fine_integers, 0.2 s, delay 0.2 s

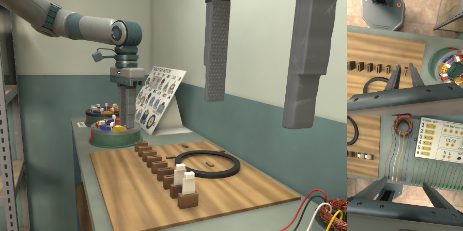R 467 -234 286, 0 0 -100, 0 -100 0, 128. L 465 346 125, 0 0 -100, -27 96 0, 30. Base. Camera 286 -477 331, 36 91 -21, 93 -37 3
46666,-23360,28593,-31399,8,26,12800,46528,34555,12470,4281,-31118,-35,3003,0,0,0

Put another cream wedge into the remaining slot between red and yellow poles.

46669,-23394,28581,-31384,7,10,12800,49350,21844,12115,2197,-31311,42,3003,0,-9,-3
